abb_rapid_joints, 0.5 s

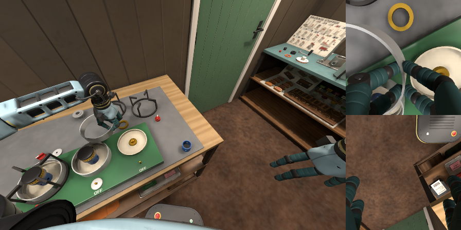R joints 94 107 -84 144 -83 96 127, 274 -348 220, -1 0 -100, 0 100 0, 112, tips 19 -66 131, 19 66 131, -19 66 131, -19 -66 131. L joints 70 70 -76 113 -101 91 -43, 428 316 137, -1 8 -100, 7 -99 -8, 0, tips 19 5 130, 19 -8 130, -19 -6 131, -19 6 130. Torso joints 736. Base. Camera 128 9 612, 63 7 -77, 11 -99 0
T_ROB_R: MoveAbsJ [93.6,107.4,-84.3,143.9,-83.1,96.5,126.9], vmax, fine, tool0;
T_ROB_R: g_MoveTo 111.7;
T_ROB_R: Set_thumb [18.6,-65.9,131.1];
T_ROB_R: Set_index [18.6,65.7,131.2];
T_ROB_R: Set_middle [-18.6,65.7,131.2];
T_ROB_R: Set_ring [-18.6,-65.7,131.2];
T_ROB_L: MoveAbsJ [70.3,69.9,-76.2,113.2,-101.3,91.5,-43.1], vmax, fine, tool0;
T_ROB_L: g_MoveTo 0.0;
T_ROB_L: Set_thumb [19.3,4.6,130.1];
T_ROB_L: Set_index [18.6,-7.8,130.1];
T_ROB_L: Set_middle [-18.6,-6.2,130.9];
T_ROB_L: Set_ring [-18.6,5.6,130.1];
Set_torso [736.3];
Set_base [0.0,0.0,0.0];

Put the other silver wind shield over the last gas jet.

T_ROB_R: MoveAbsJ [93.6,107.6,-84.3,144.0,-83.0,96.5,126.8], vmax, fine, tool0;
T_ROB_L: MoveAbsJ [69.7,46.7,-78.5,111.4,-105.3,99.6,-9.8], vmax, fine, tool0;
T_ROB_L: Set_thumb [19.0,-22.4,111.8];
T_ROB_L: Set_index [18.6,30.1,99.7];
T_ROB_L: Set_middle [-18.6,31.6,98.8];
T_ROB_L: Set_ring [-18.6,-30.6,99.8];
Set_base [0.0,-0.1,0.0];
